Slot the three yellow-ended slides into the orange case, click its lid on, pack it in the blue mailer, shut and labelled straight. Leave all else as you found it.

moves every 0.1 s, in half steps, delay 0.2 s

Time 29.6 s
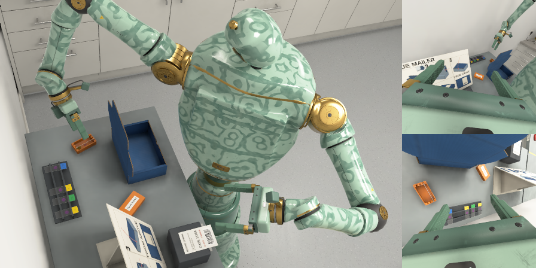C553 R447809462540584463556446437096e450698502 L553757376408535519522507597110e665770385

R515504484482458530500
R507516477482458530500
R485542466480458529500
R463566456478458528500
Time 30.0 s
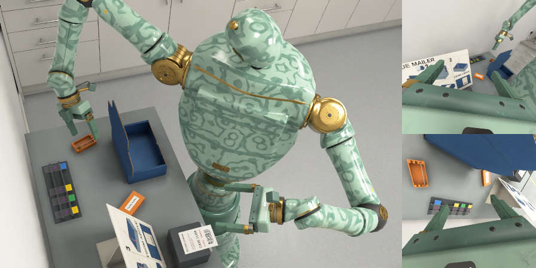C553 R450811459532587464583455467096e451698505 L553757376408535519522507597110e665770385

R452578452478460528500
R449582448478460528500
R449582448480458531500
R449580448480458531500
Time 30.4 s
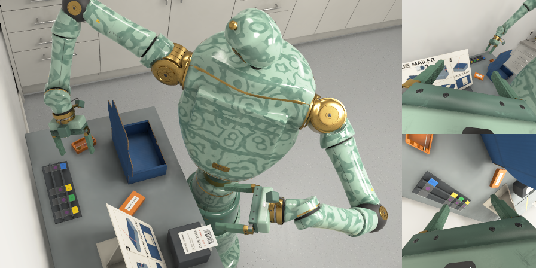C553 R441827448526587459596472502096e442717504 L553757376408535518522507597110e665770385

R448580450478460528500
R451578453479462526500
R469568469486476520500
R486552486494490510500
